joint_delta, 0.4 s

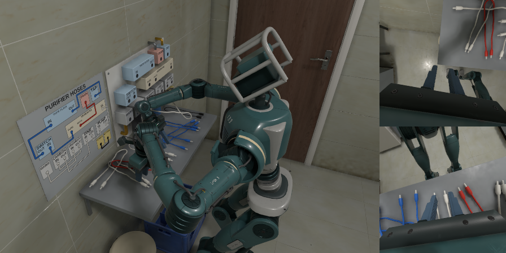R joints 88 7 -93 63 118 -103 -117, 431 -8 941, -54 2 -84, 7 100 -2, 28. L joints 140 78 -123 127 101 -89 39, 367 317 1047, 20 -2 -98, -14 -99 0, 28. Torso joints 373. Base. Camera -62 955 1763, 30 -78 -56, -93 -37 1

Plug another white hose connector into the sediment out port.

R484489495484483503477500 B500500500
